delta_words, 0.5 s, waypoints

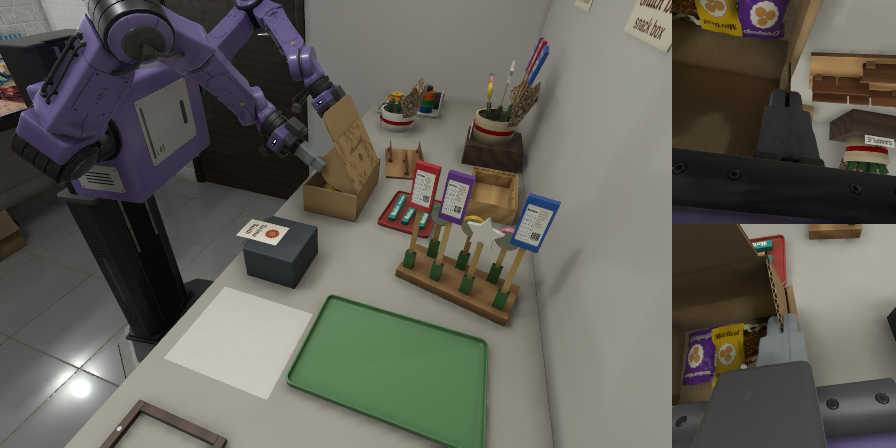R -30 386 758, 78 54 -30, -36 0 -93, 2. L 44 375 936, 60 77 -22, 34 0 94, 2. Base. Camera 523, 1 60 80, 100 -2 0

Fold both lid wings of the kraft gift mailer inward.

R left 9 down 18 away 2 tipnear 4 tipright 10 close 2 L left 12 down 18 away 5 tipnear 4 tipright 9 close 2 B500500500
